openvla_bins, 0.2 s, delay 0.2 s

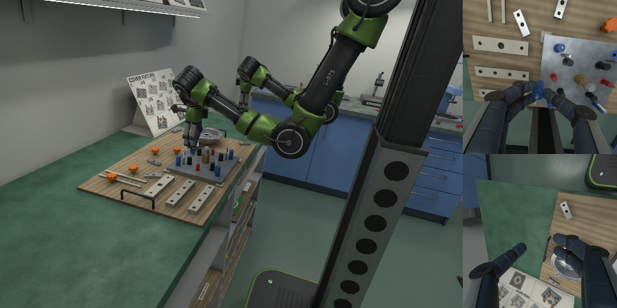R 55 -236 1385, -10 71 70, -9 70 -71, 42, tips 0 -30 145, 12 29 147, -12 29 147. L -132 -36 1021, -12 90 41, 28 -37 88, 8, tips 0 12 144, 12 -13 146, -12 -12 146. Base. Camera 560, 12 -90 -41

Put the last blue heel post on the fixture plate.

128 128 128 128 128 128 85 128 128 128 128 128 128 128 128 128 126 109 169 124 158 141 0 128 128 128 128 128 128 128 128 128 128 128 128
